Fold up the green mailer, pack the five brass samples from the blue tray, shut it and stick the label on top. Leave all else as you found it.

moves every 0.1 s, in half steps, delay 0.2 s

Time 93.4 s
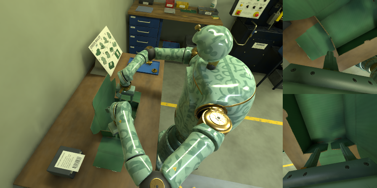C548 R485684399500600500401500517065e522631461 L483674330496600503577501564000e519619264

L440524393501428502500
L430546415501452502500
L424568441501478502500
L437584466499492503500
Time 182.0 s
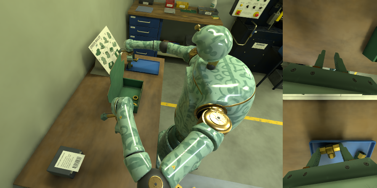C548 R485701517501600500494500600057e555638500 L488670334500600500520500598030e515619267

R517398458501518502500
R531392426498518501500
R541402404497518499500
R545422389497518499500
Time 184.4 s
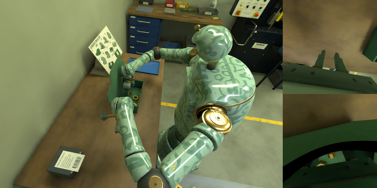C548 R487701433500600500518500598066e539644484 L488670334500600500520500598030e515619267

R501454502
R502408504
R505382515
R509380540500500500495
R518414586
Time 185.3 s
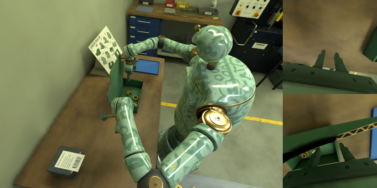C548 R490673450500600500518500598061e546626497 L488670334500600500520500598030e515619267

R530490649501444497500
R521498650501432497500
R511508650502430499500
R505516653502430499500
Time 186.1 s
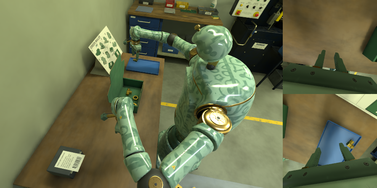C548 R497673515501600499447501585061e569628509 L488670334500600500520500598030e515619267

R503556577503434501500
R502534540503458501500
R502510514
hold
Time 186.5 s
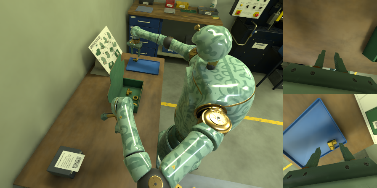C548 R498685538501600499412501547061e562633505 L488670334500600500520500598030e515619267

R501500502
hold
R500506500500500500494
R502532499500494500500
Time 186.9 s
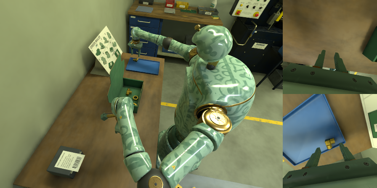C548 R498686540501600500409501542061e561634505 L488670334500600500520500598030e515619267

R502558499500490500500
R501560497
R501546497501498502500
R502528499
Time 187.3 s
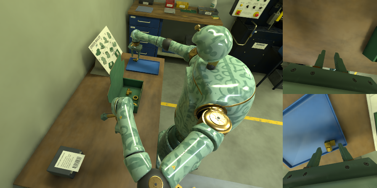C548 R498693540501600500408501538055e560636504 L488670334500600500520500598030e515619267

R502514499
R500506500
hold
hold
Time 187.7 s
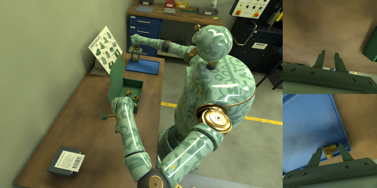C548 R498700540500600500407500537055e560639503 L488670334500600500520500598030e515619267

R502498499500500500460
R500498500500500500460
R500498500500500500460
R500498500500500500490
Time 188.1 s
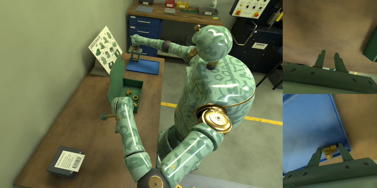C548 R498701540500600500407500537052e560639503 L488670334500600500520500598030e515619267

R502498499500500500490
R502498499500500500490
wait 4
R501466497
R499432487500506500500
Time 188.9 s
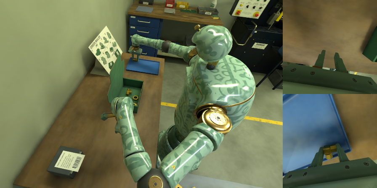C548 R498701540500600500407500537039e560639503 L488670334500600500520500598030e515619267

R500412459500534500500
R500408426500564500500
R502416403500578500500
R501430391498582501500
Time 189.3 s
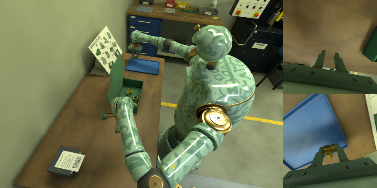C548 R497689536500600500412500547039e564636506 L488670334500600500520500598030e515619267

R501450382498582501500
R502464373498582501500
R503472370497582499500
R503476370497580499500
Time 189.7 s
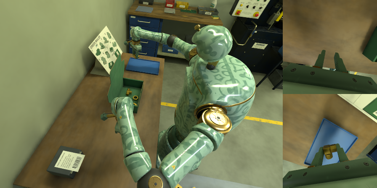C548 R497674513500600501454499589039e569630509 L488670334500600500520500598030e515619267

R506488369498564501500
R513500368498542501500
R517508368498522501500
R518512370497508499500
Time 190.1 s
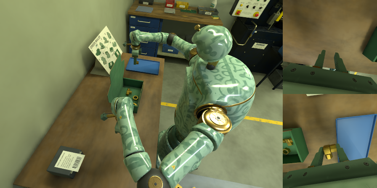C548 R498670485500600501508499600039e566626508 L488670334500600500520500598030e515619267

R518512370
R519516372
R517536384498500501500
R514560402
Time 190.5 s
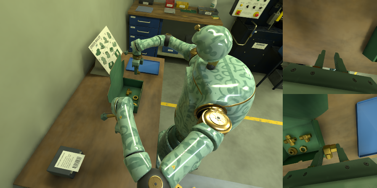C548 R501673457501600500518499598039e556627504 L488670334500600500520500598030e515619267

R510580443
R506590478
R505582496
R504564498
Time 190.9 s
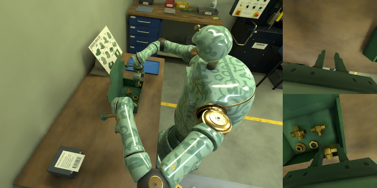C548 R504685438501600501518499598039e547634496 L488670334500600500520500598030e515619267

R502540499
R502522499498500501510
R501508502498500501509e506512499
Re504508498
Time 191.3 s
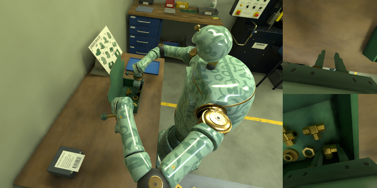C548 R504700437501600500518500598039e548642494 L488670334500600500520500598030e515619267

hold
hold
hold
R502466499 L494484520506524504514
R500428500 L487468541512550508500
